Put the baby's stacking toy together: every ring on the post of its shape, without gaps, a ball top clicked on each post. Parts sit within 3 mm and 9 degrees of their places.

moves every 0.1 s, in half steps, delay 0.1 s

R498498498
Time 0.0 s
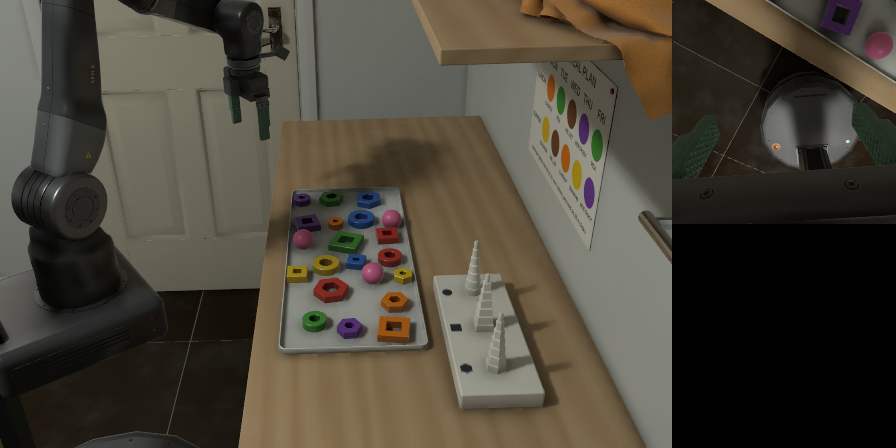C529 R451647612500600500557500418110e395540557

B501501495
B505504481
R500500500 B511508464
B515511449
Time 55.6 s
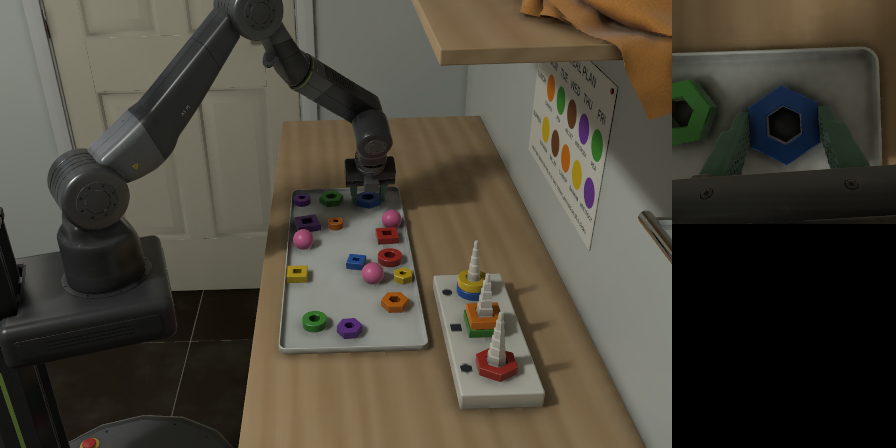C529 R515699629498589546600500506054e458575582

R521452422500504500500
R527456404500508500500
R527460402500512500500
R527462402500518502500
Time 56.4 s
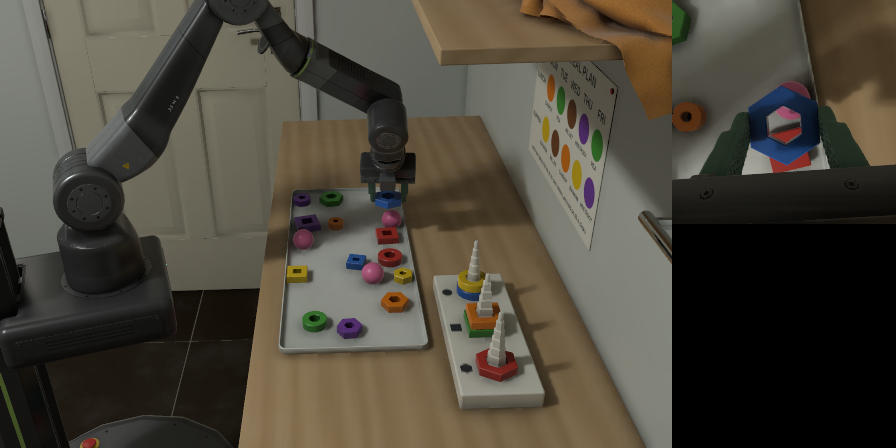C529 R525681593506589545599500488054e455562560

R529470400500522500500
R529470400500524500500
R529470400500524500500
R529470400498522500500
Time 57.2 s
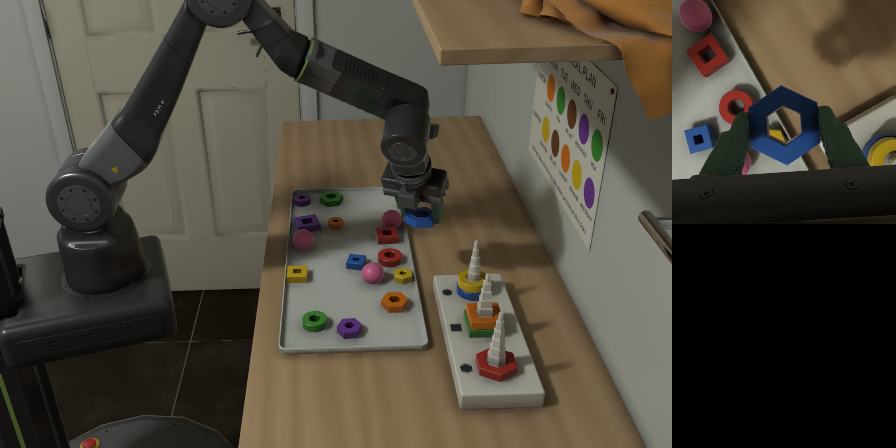C529 R538669549520589541590500456054e454558539

R527476400498522500500
R527478398498522498500
R527478398500522498500
R527480398500524500500
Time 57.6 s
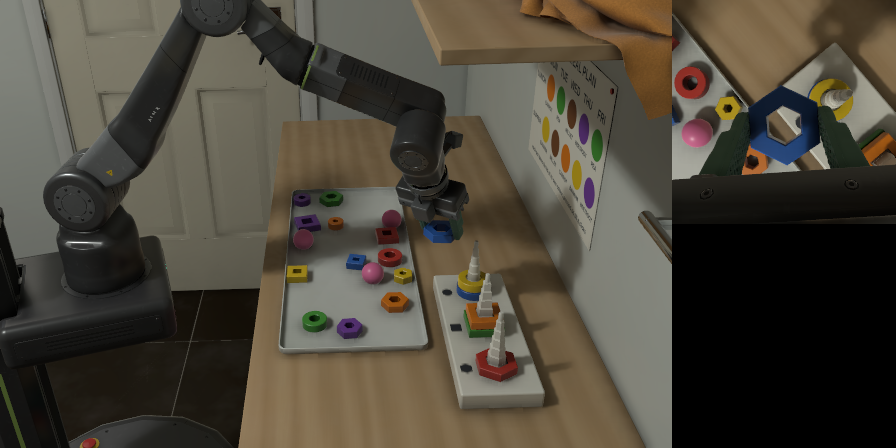C529 R544664527527589537581500441054e454559529

R529482398498524500500
R529484398498522500500
R527486398500522500500
R527490398500524500500
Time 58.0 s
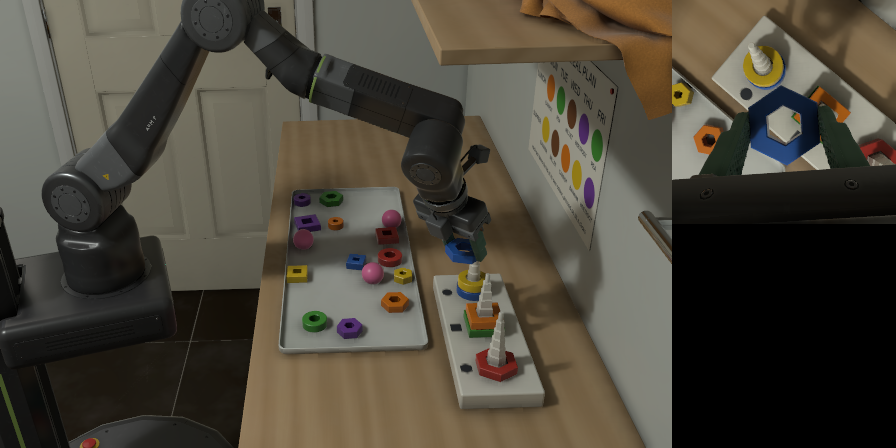C529 R551660504532589532570500428054e457563520

R527494398500524498500
R524500406500520498500
R521504418498518498500
R515508441498514500500
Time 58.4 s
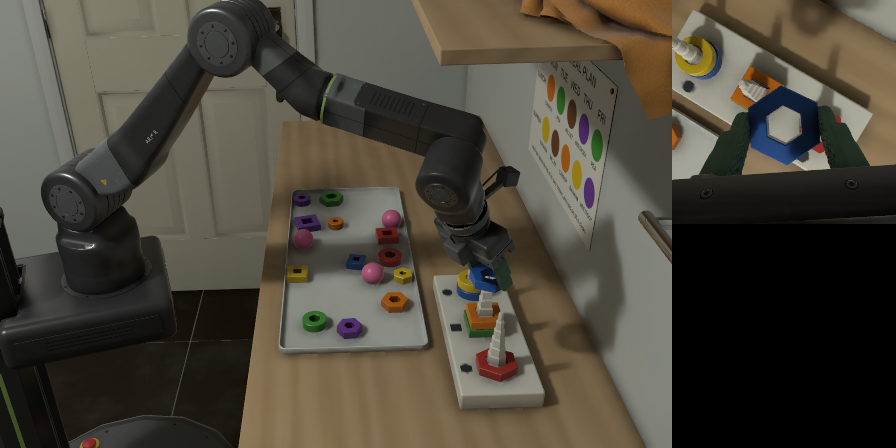C529 R557660482537589526557501418054e461569510

R509508463500510500500
R504504482
hold
hold
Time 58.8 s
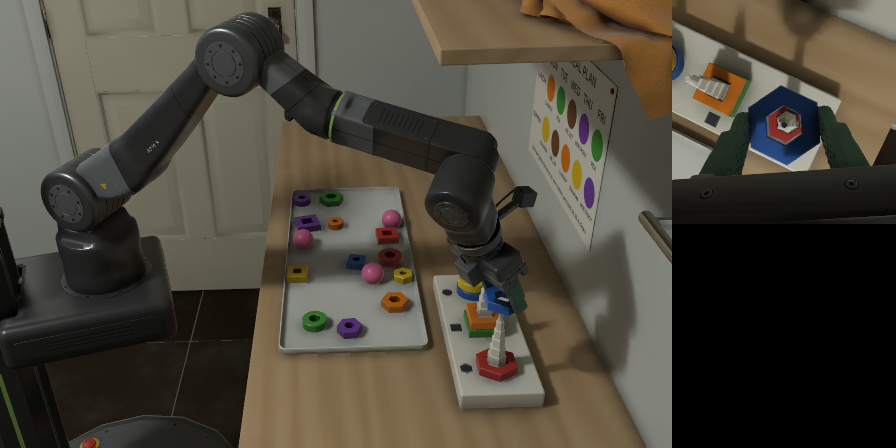C529 R559662473539589523550501414054e463574506

hold
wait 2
R496498504
hold
hold
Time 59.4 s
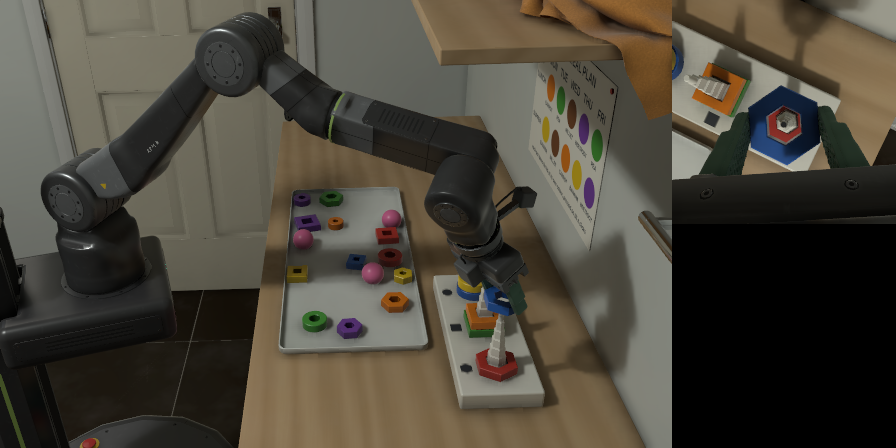C529 R559662473539589523550500414054e463574506

hold
R498522502
R496550502
R498574502
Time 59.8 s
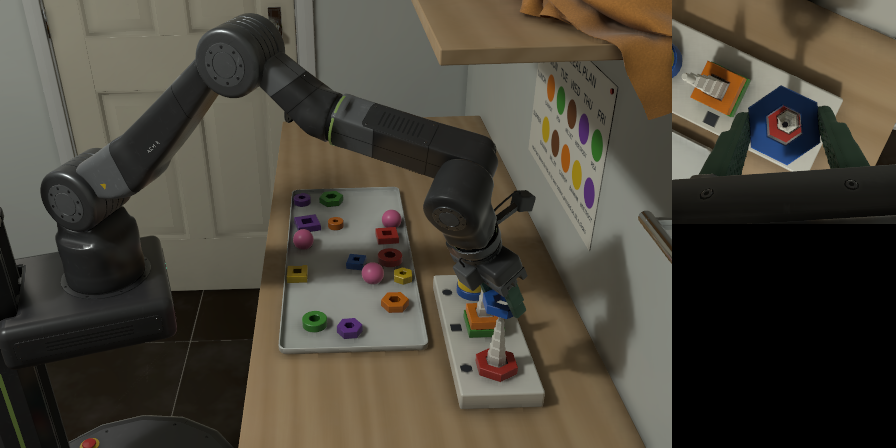C529 R559665473539589523550501414054e463574506

R498584500
R498582500
R496568502
R496546502
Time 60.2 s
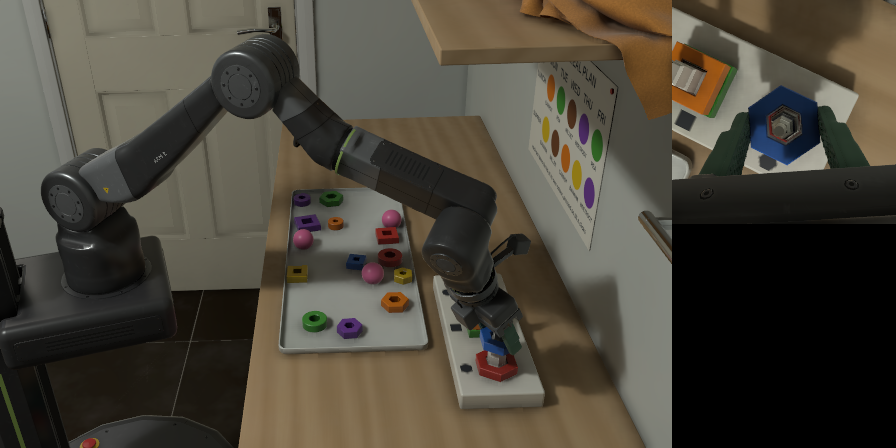C529 R559683473539589523550501414054e468581504

R498528502
R498516502
R498508502
hold
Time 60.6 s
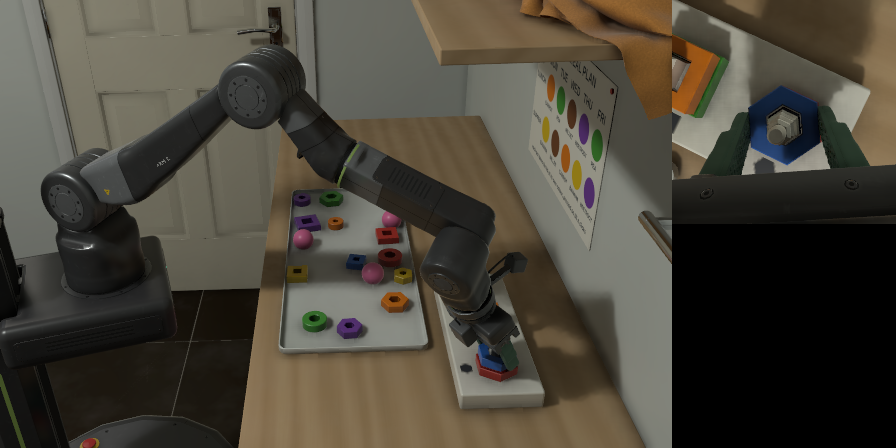C529 R559689473539589523550501414054e470585503

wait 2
R498498500498500500516
hold
R498498502
hold
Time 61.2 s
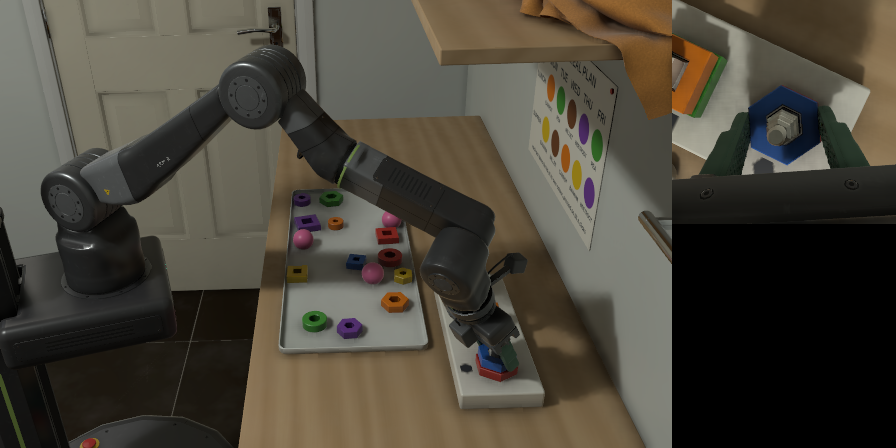C529 R559689473539589523550500414054e470585503

hold
hold
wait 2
R498476502
R498450502
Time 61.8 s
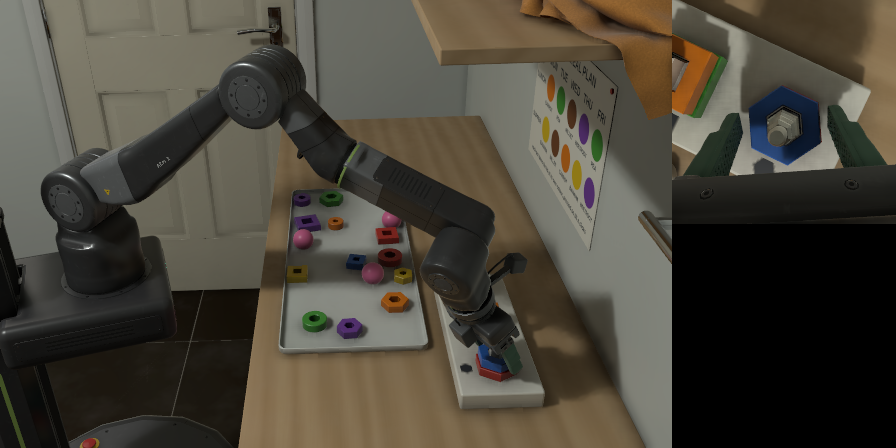C529 R559689473539589523550500414070e470585503

R498420500
R496404504
R490400519
R485408539500502502492
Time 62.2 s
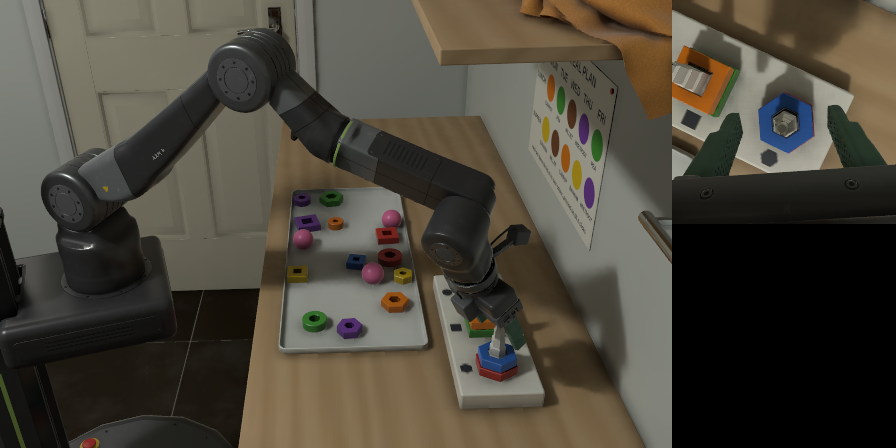C529 R559674473539589522550500414070e466578505

R474430562497504506500
R467454583495506510500
R462476593495508512500
R461488595493510511500
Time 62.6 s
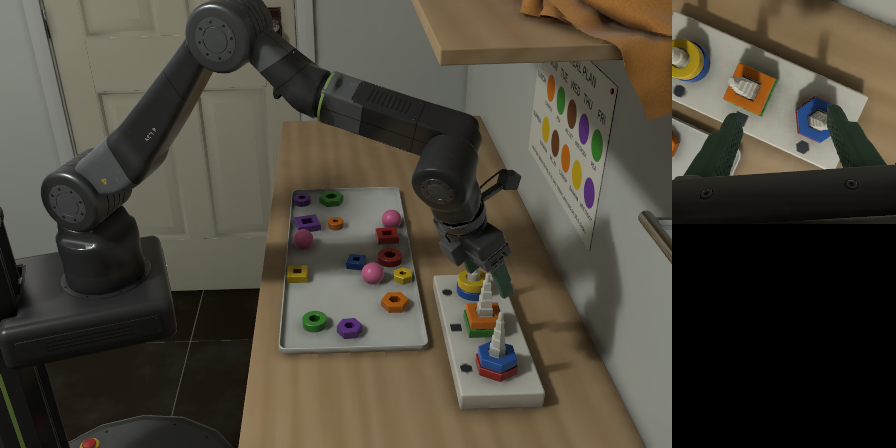C529 R554659486536591520548500412062e458566515

R459500597493510511500
R459506597495508514500
R459514597495508514500
R460520595495510514500
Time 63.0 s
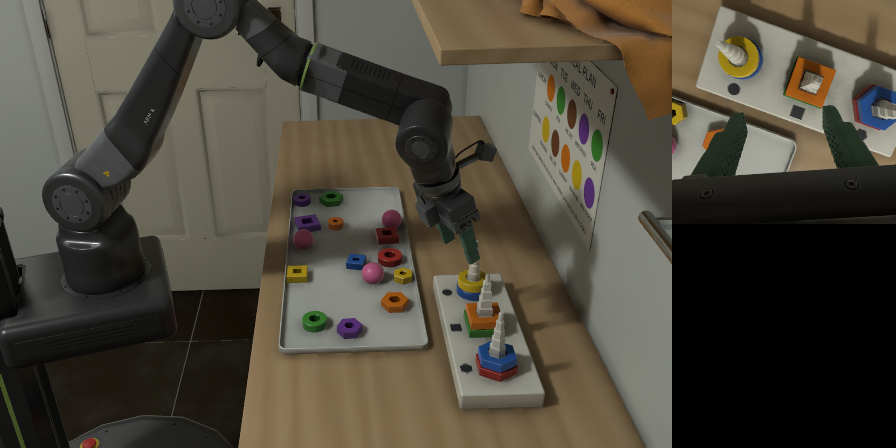C529 R546659506529595513541500409062e452558527

R460522595495510512500
R460526595495510514500
R461530595497510514500
R462536591497510514500
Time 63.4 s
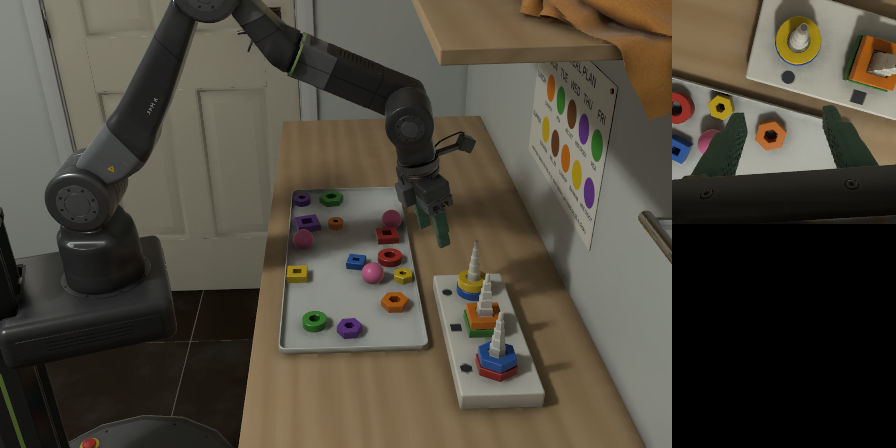C529 R538664527521598507534500406062e450555539

R462540589497508512500
R462544589497508512500
R462550585497510514500
R465554579497510514500
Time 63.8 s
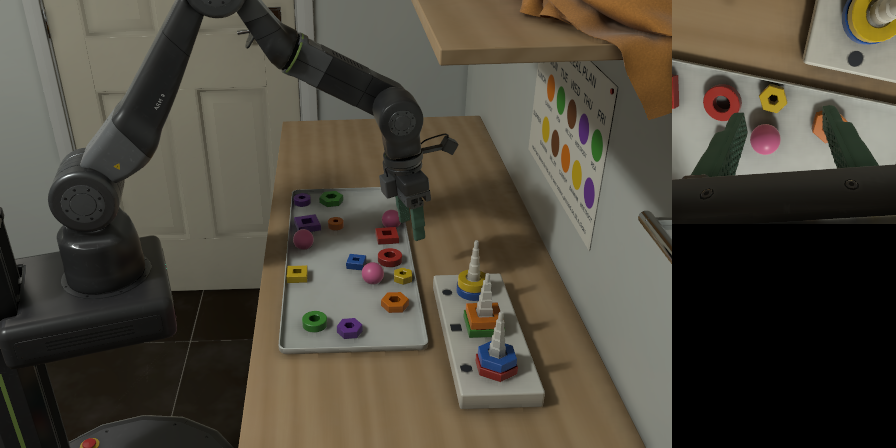C529 R531671544513599504529500404062e451557549

R468556569497508512500
R473554558497508512500
R482542541499506508500
R490528523500504504500
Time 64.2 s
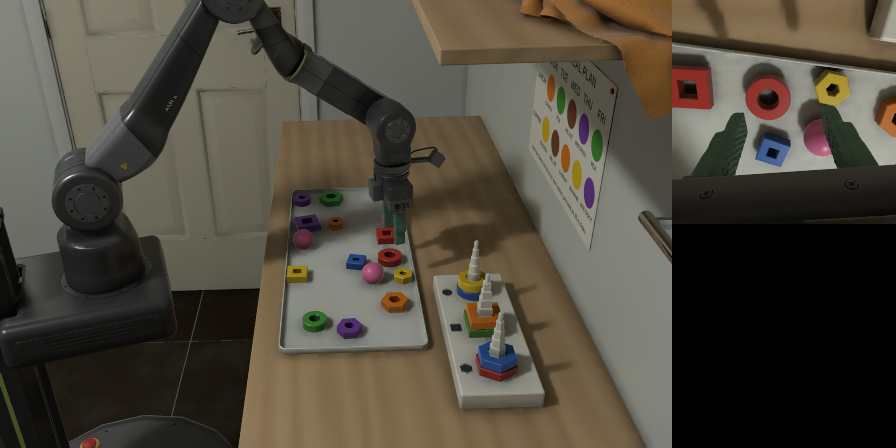C529 R524684560504600500522500402062e455562559

R493514509
hold
hold
hold
hold
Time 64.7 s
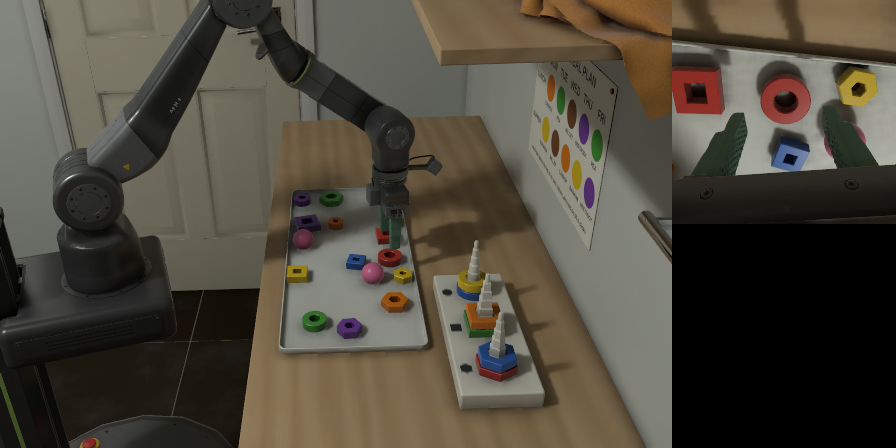C529 R523689565501600500519500402062e457564561

hold
R500500498
R500500496
hold
R498498500
hold
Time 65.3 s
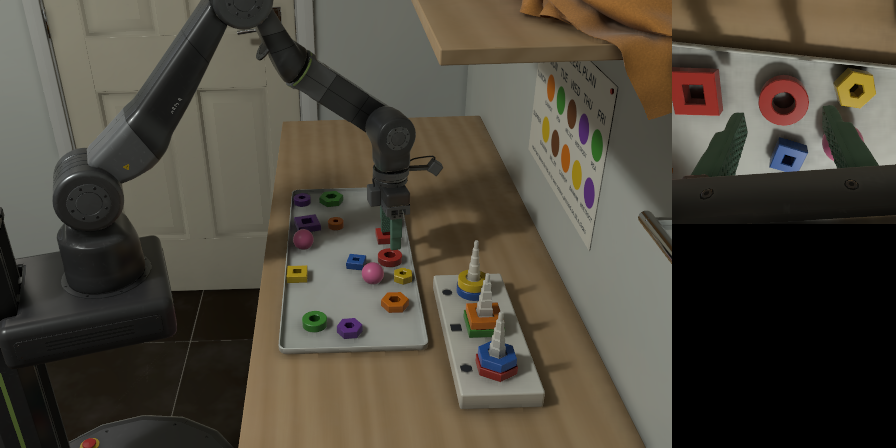C529 R523689564501600500519500402062e457565561

R498502500
R498524498
R498546498
R498550498
R498538500
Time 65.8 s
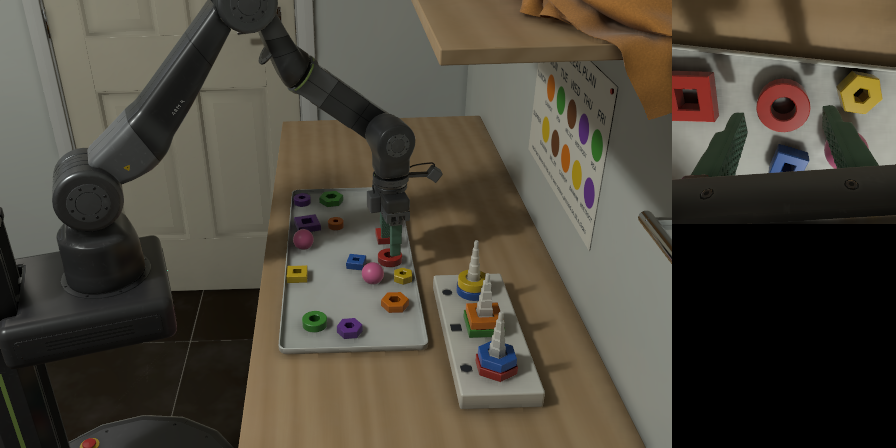C529 R523694564500600500519500402062e460567562

R496524500
R498514500
R498508500
hold
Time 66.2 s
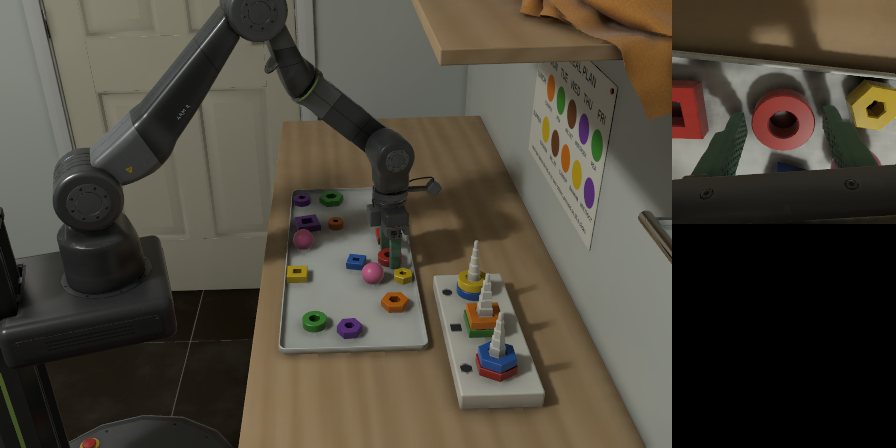C529 R523701564500600500519500402062e463571563

hold
R498498500500500500474
hold
R500498500
hold
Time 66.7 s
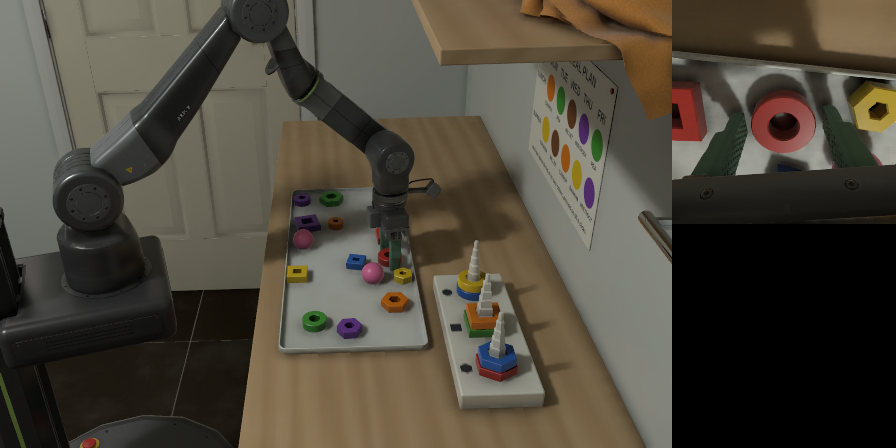C529 R523701564500600500519500402052e463571563

hold
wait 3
R498478498
R501454494
R512432483
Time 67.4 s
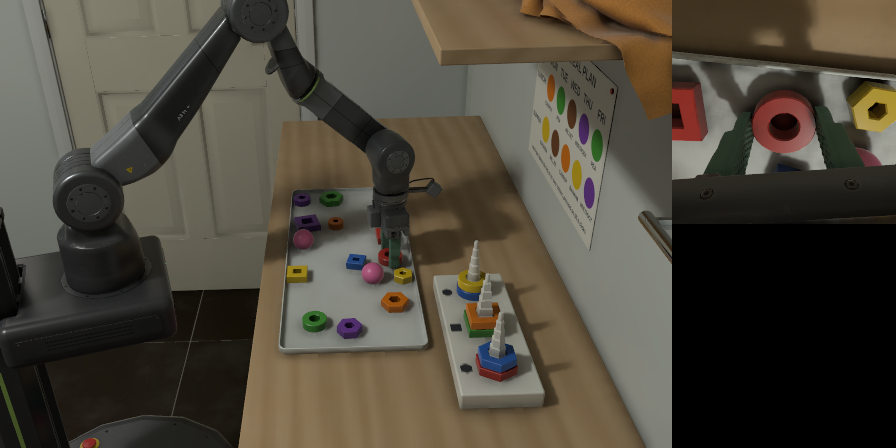C529 R523700564500600500519500402049e462570563

R527422470
R538422459
R545428450
R549436444
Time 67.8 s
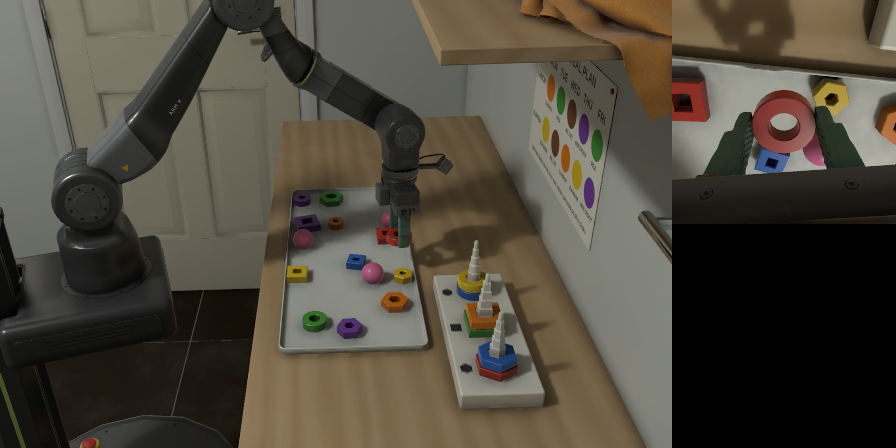C529 R528684558500600500519500402049e458564557

R551440440
R556446439
R556452437
R558456435500500500500
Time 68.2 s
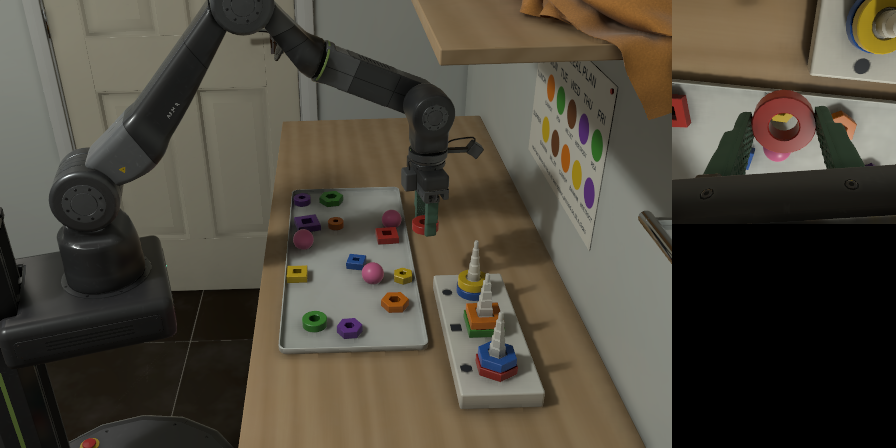C529 R539671546500600500519500402049e460565550

R558460435
R556470437
R549480444
R536490459
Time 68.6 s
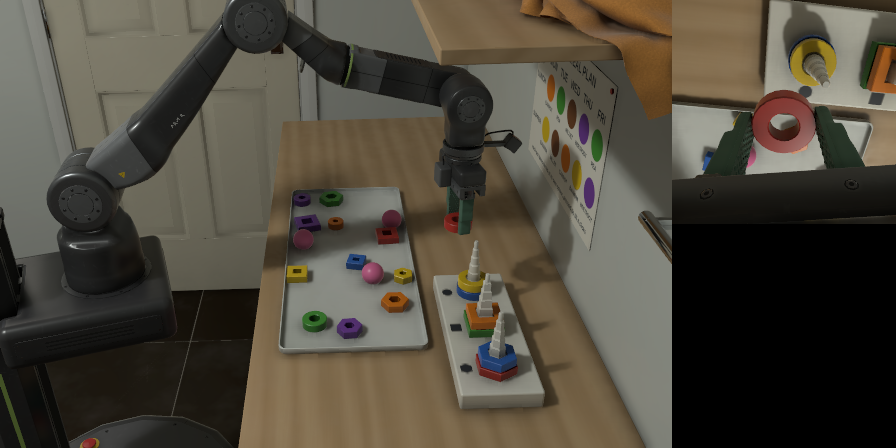C529 R552663532500600500519500402049e466571543

R522498474
R509500489
hold
R498498500
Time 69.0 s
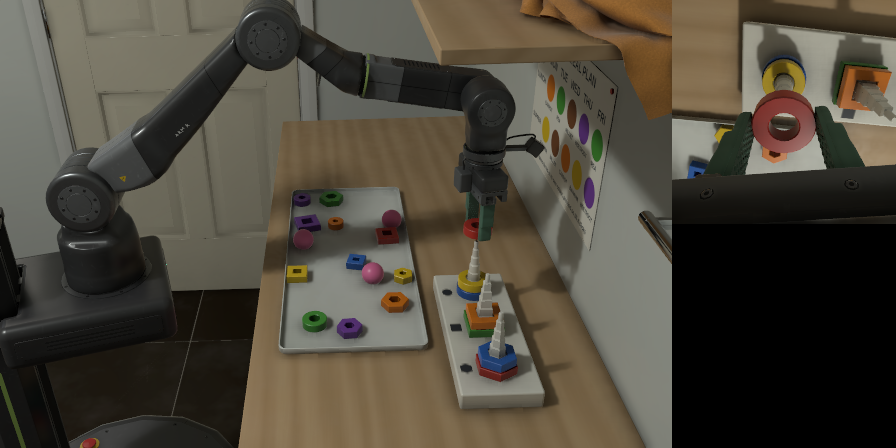C529 R558662525500600500519500402049e471576540

hold
R498502502
R498520502
R496542502
R496562500
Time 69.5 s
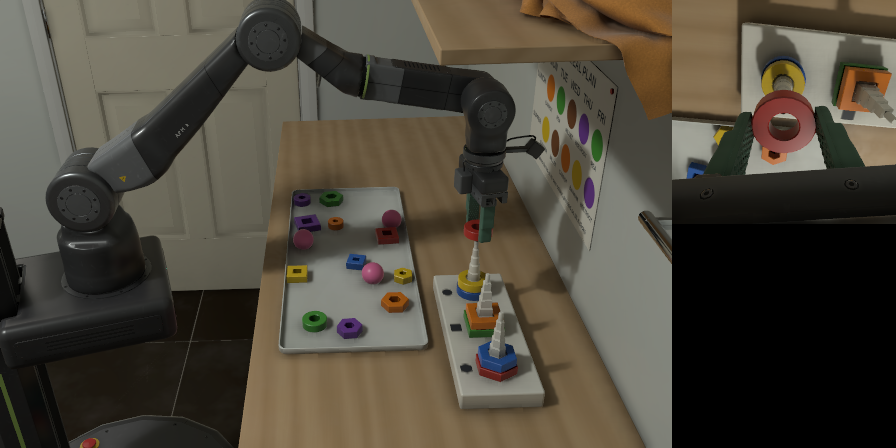C529 R558664525500600500519500402049e471576540

R498570500
R498568500
R498558502
R498540502
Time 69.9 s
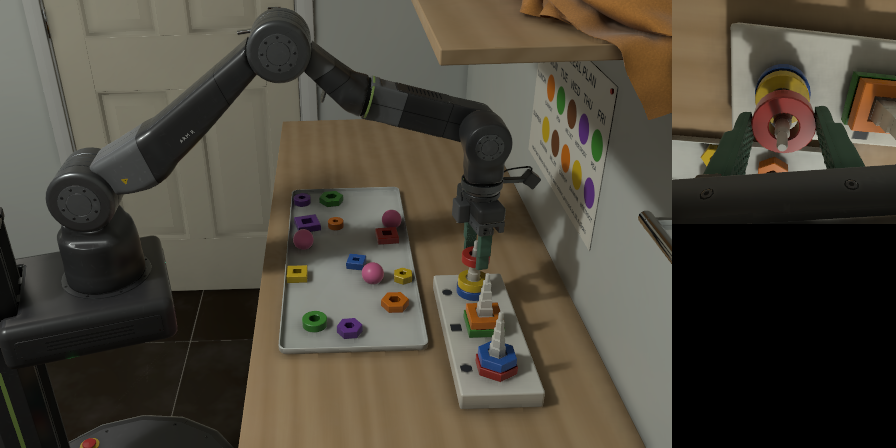C529 R558679525500600500519500402049e475581540

R498524502
R498514500
R498510500
hold
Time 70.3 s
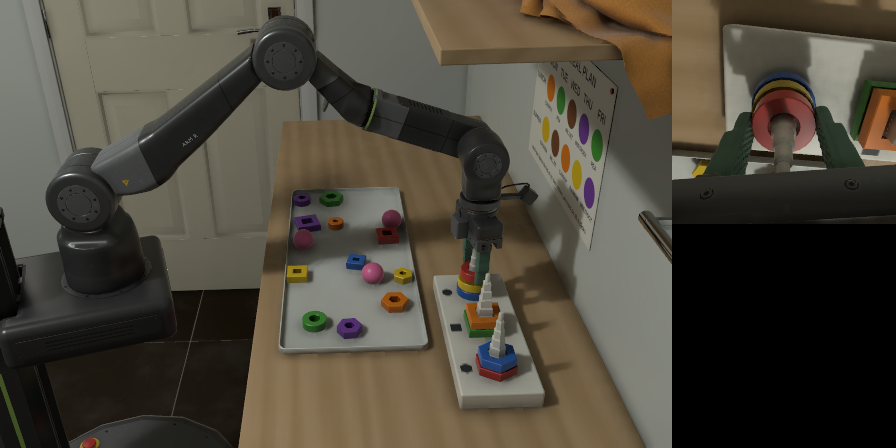C529 R558685525500600500519500402049e477584540

hold
hold
R498498500500502500516
hold
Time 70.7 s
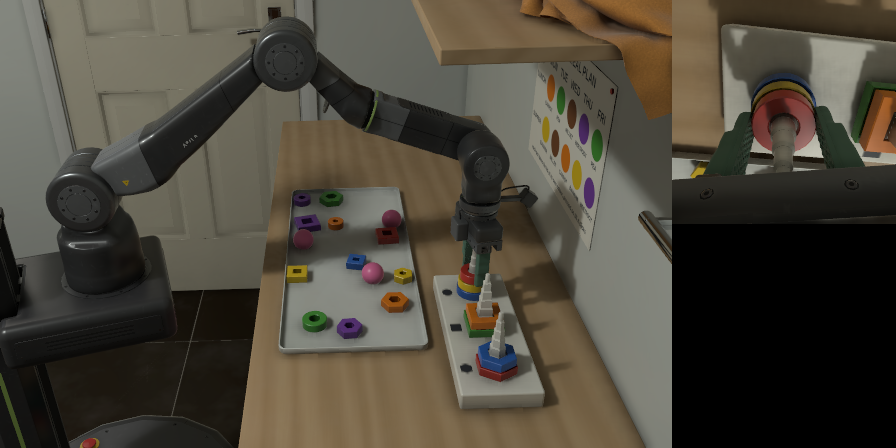C529 R558686525500600500519500402049e477584540

R498498500500500500500
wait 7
R498498502
hold
hold
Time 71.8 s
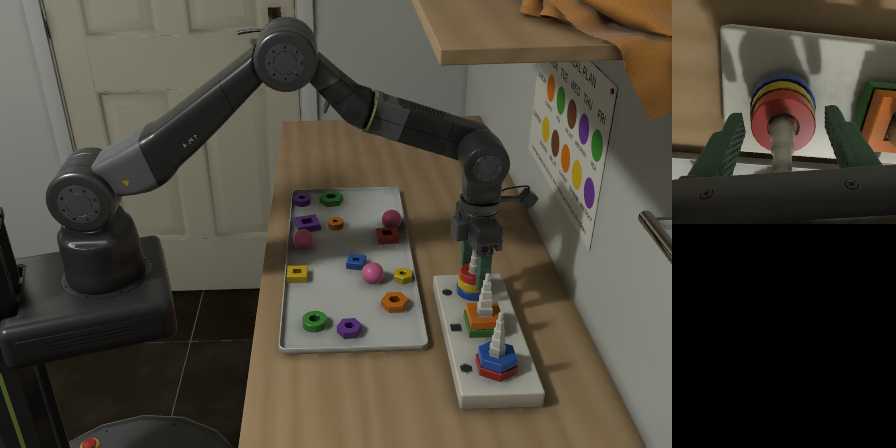C529 R558686525500600500519500402065e477584540

R496498502
hold
R498494502
R498474502
R496450502
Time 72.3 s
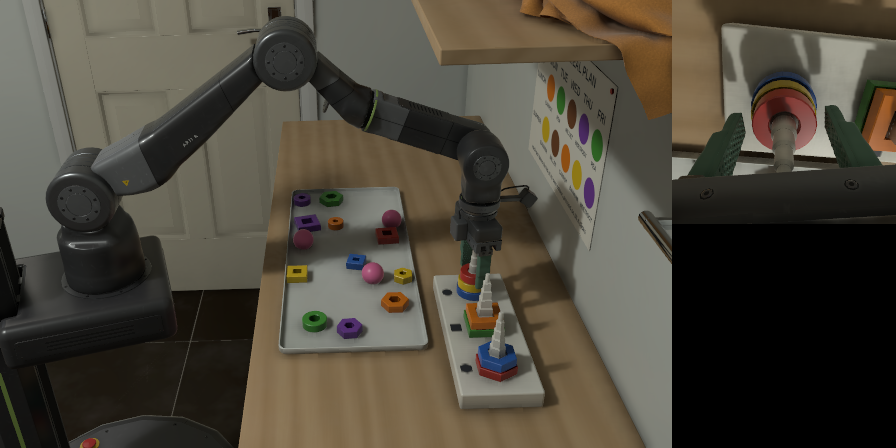C529 R558686525500600500519500402065e477584540

R489422509
R476408522
R452426546
R432456566500498500497
